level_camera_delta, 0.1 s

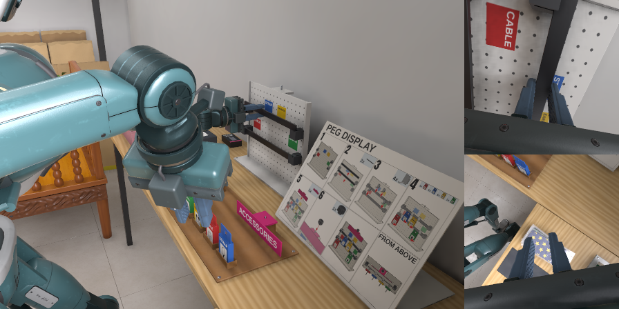R -50 266 423, 10 91 40, 96 1 -28, 22. L 93 356 1206, 90 -1 44, -1 -100 0, 19. Base. Camera 574, 0 39 92, 100 0 0

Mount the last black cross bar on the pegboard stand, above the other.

R500500500 L500512500500500500482 B500500500
